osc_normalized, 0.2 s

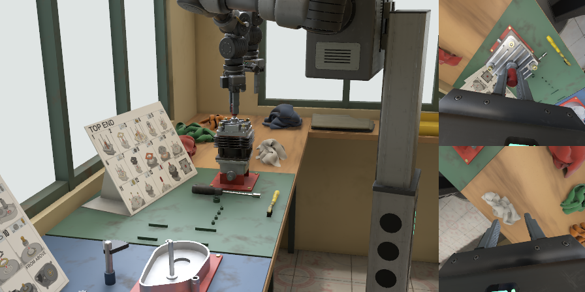R 489 -311 1083, 0 0 -100, 98 -20 0, 52. L 426 -13 1068, 0 -1 -100, -67 75 0, 19. Base. Camera -250 1547 1435, 41 -87 -28, -91 -42 -1

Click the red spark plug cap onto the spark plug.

[0.000, 0.000, 0.000, 0.000, 0.000, 0.000, 0.05, 0.000, 0.000, 0.000, 0.000, 0.000, 0.000, 0.41, 0.000, 0.000, 0.000]
